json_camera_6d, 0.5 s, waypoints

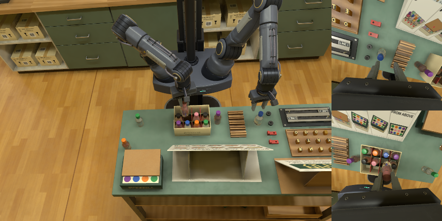R 89 -36 1273, 10 56 83, -97 25 -5, 22. L 451 -16 1288, 9 58 81, -98 19 -3, 40. Base. Camera 1255, -10 -55 -83
{"right": {"position": [0.089, -0.036, 1.273], "rotation": [0.237, 0.792, -0.562, -0.967, 0.250, -0.055], "gripper": 0.022}, "left": {"position": [0.451, -0.016, 1.288], "rotation": [0.175, 0.792, -0.585, -0.981, 0.192, -0.034], "gripper": 0.040}, "base": [0.000, 0.000, 0.000]}

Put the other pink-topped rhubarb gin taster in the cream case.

{"right": {"position": [0.104, -0.023, 1.297], "rotation": [0.267, 0.785, -0.559, -0.959, 0.275, -0.071], "gripper": 0.000}, "left": {"position": [0.478, -0.006, 1.301], "rotation": [0.214, 0.801, -0.559, -0.972, 0.232, -0.041], "gripper": 0.040}, "base": [0.000, 0.000, 0.000]}
